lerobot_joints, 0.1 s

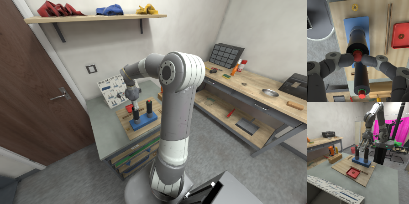R joints 55 20 51 105 -38 74 -6, 542 -109 1097, 0 0 -100, 98 -21 0, 13, tips 0 -19 158, 30 125 157, 0 17 160, -30 124 157. Torso joints 782. Camera 7 107 1657, 59 -44 -68, -60 -80 0
{"j1.pos": 55.0, "j2.pos": 20.3, "j3.pos": 50.8, "j4.pos": 105.5, "j5.pos": -38.1, "j6.pos": 73.6, "j7.pos": -5.9, "grip.pos": 8, "thumb_x.pos": 0.0, "thumb_y.pos": -19.3, "thumb_z.pos": 158.1, "index_x.pos": 30.3, "index_y.pos": 124.6, "index_z.pos": 156.9, "middle_x.pos": 0.0, "middle_y.pos": 16.5, "middle_z.pos": 160.2, "ring_x.pos": -30.3, "ring_y.pos": 124.4, "ring_z.pos": 156.9, "t1.pos": 782.2}

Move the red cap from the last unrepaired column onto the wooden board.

{"j1.pos": 55.0, "j2.pos": 20.4, "j3.pos": 50.8, "j4.pos": 105.5, "j5.pos": -38.2, "j6.pos": 73.6, "j7.pos": -5.9, "grip.pos": 8, "thumb_x.pos": 0.0, "thumb_y.pos": -22.0, "thumb_z.pos": 158.0, "index_x.pos": 30.3, "index_y.pos": 124.7, "index_z.pos": 156.8, "middle_x.pos": 0.0, "middle_y.pos": 14.5, "middle_z.pos": 160.2, "ring_x.pos": -30.3, "ring_y.pos": 124.5, "ring_z.pos": 156.8, "t1.pos": 782.2}
